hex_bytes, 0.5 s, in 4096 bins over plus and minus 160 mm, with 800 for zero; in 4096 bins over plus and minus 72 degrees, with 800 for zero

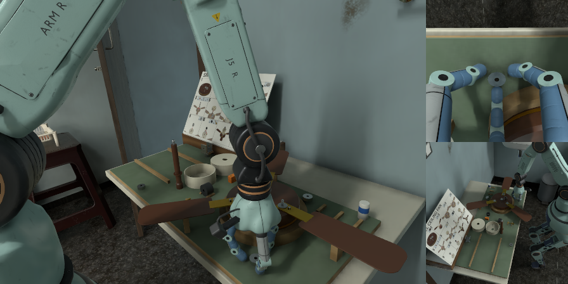R 52 407 416, -1 100 -1, -17 0 99, 35, tips 0 -25 147, 22 13 147, -22 13 147. Base. Camera 1198, -3 35 94, 100 8 0

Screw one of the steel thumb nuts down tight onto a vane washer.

800800800800800800F0D8008727FC7987C980086B7D17FD800800800
